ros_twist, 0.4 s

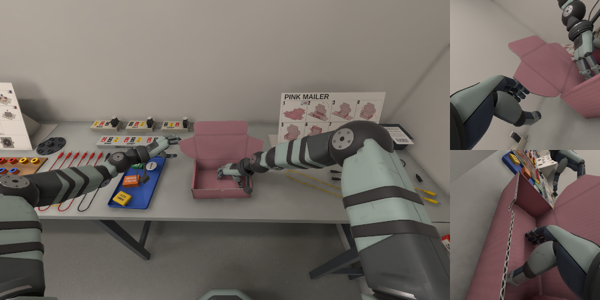R 543 -19 813, 2 1 -100, 47 88 2, 81, tips 13 -10 103, 18 89 104, 3 90 104, -10 90 102. L 621 184 920, 43 -57 -70, -43 56 -71, 40, tips 13 -13 104, 18 -66 106, 3 -65 105, -10 -66 102. Base. Head 0 47. Camera 132 2 1447, 68 0 -73, 0 -100 0

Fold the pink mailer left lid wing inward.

right_twist: {linear: {x: 0.000, y: -0.001, z: 0.000}, angular: {x: 0.00, y: 0.00, z: 0.00}}
right_gripper: {position: 0.069}
right_thumb: {thumb_x: 0.000, thumb_y: 0.000, thumb_z: 0.000}
right_index: {index_x: 0.000, index_y: 0.000, index_z: 0.000}
right_middle: {middle_x: 0.000, middle_y: -0.003, middle_z: 0.001}
right_ring: {ring_x: 0.000, ring_y: 0.000, ring_z: 0.000}
left_twist: {linear: {x: -0.009, y: -0.001, z: 0.000}, angular: {x: 0.00, y: 0.00, z: 0.00}}
left_gripper: {position: 0.040}
left_thumb: {thumb_x: 0.000, thumb_y: 0.000, thumb_z: 0.000}
left_index: {index_x: -0.003, index_y: 0.000, index_z: 0.000}
left_middle: {middle_x: 0.000, middle_y: 0.000, middle_z: 0.000}
left_ring: {ring_x: 0.000, ring_y: 0.000, ring_z: 0.000}
cmd_vel: {linear: {x: 0.000, y: 0.000}, angular: {z: 0.000}}
head: {pan: 0.00, tilt: 0.00}
